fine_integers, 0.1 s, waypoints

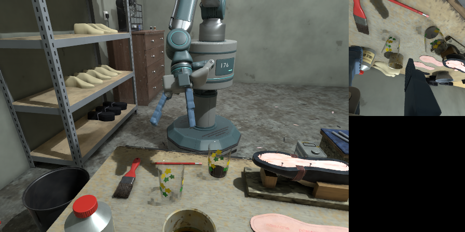R 571 -579 179, 55 -23 -80, 51 86 11, 90. Camera 976 -896 435, -76 50 -41, 55 83 -1
57096,-57862,17912,7028,24020,-863,8999

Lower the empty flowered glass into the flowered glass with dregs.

59695,-59938,15957,7529,23118,-1231,9000
